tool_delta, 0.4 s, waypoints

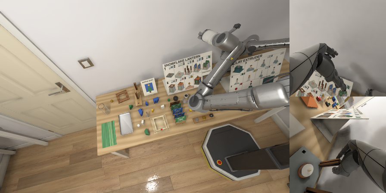R 598 960 928, -10 91 41, -99 -5 -12, 16, tips 15 27 134, 17 74 136, 7 46 79, -11 43 70. L 343 595 745, 41 72 56, 73 11 -67, 104, tips 9 10 133, 25 -112 135, 7 -113 135, -11 -113 131. Base. Camera 1853, -13 86 50, 99 15 0

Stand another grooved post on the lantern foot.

R498501488500499500500t500500500i500500500m499501502r500500500 L500500500500500500500 B500499499
